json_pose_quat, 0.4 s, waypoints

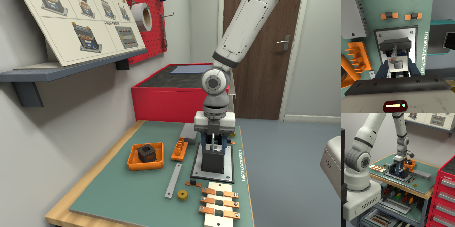R 473 -31 856, 0 0 -100, -100 -5 0, 50. Base. Camera 429 458 1199, 31 -86 -40, -95 -31 -7
{"arm": {"position": [0.473, -0.031, 0.856], "rotation": [0.002, -0.724, 0.690, 0.000], "gripper": 0.050}, "base": [0.000, 0.000, 0.000]}

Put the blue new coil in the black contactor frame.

{"arm": {"position": [0.474, -0.031, 0.855], "gripper": 0.065}}
